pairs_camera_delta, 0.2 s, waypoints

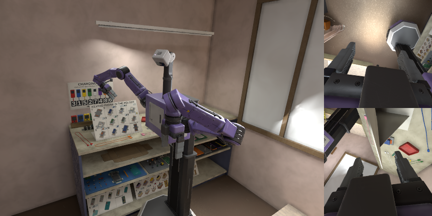R -431 -99 1735, 65 75 14, -47 26 84, 70. L 39 171 800, -4 95 30, -50 -28 82, 94. Base. Camera 753, 4 -95 -30

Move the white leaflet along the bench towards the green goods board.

R: position x=+2 y=+9 z=-1 rotation rx=+0.7 ry=+1.1 rz=+0.8 | L: position x=+0 y=+0 z=+0 | base forward=+0 left=+0 turn_left=+0.0
